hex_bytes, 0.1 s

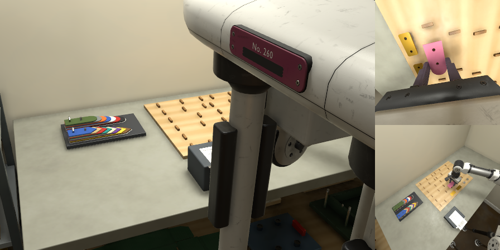R 197 550 1194, 0 100 0, -38 0 93, 39. Base. Camera 620, 0 45 89, 100 -1 0

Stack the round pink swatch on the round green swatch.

8FB85C7EC800800800BC8800800800
